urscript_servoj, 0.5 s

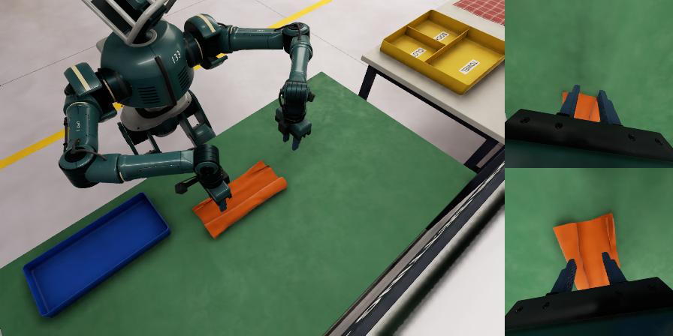R joints 98 22 -94 81 -83 89 -31, 518 -80 937, 1 1 -100, -100 1 -1, 48. L joints 101 42 -92 89 -83 96 -44, 508 217 977, 0 1 -100, 100 -1 0, 34. Torso joints 330. Base. Camera 944 -257 1755, -46 33 -82, 61 79 -2
servoj([1.7049, 0.3868, -1.6416, 1.4136, -1.4499, 1.5589, -0.5398]) # right
rq_move(143) # right
servoj([1.7615, 0.7270, -1.5973, 1.5455, -1.4422, 1.6809, -0.7601]) # left
rq_move(176) # left
set_torso([0.330])
set_base([0.000, 0.000, 0.0000])

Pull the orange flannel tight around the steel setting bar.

servoj([1.7011, 0.6336, -1.6519, 1.6980, -1.4674, 1.5482, -0.5024]) # right
servoj([1.6981, 0.6716, -1.6449, 1.7403, -1.4793, 1.5675, -0.5185]) # left
